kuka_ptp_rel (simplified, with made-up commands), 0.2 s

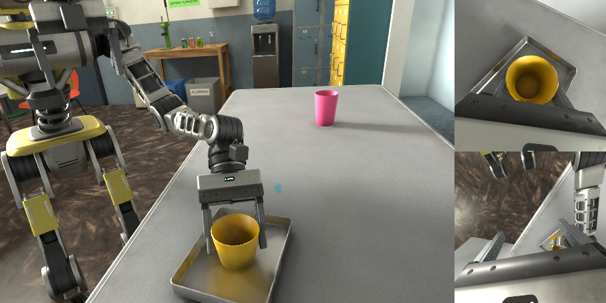R joints 112 0 -85 76 -70 100 -101, 396 74 1043, 0 0 -100, 0 100 0, 110. L joints 45 9 -10 55 36 -59 147, 690 186 774, 63 -36 -69, -50 -86 -1, 75. Torso joints 331. Camera 1009 -10 1122, -77 47 -42, 55 83 -8

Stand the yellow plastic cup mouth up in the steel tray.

L: PTP_REL {A1 -0.07, A2 0.00, A3 0.08, A4 -0.08, A5 0.11, A6 0.28, A7 -0.20}
L: GRIP(98.3)
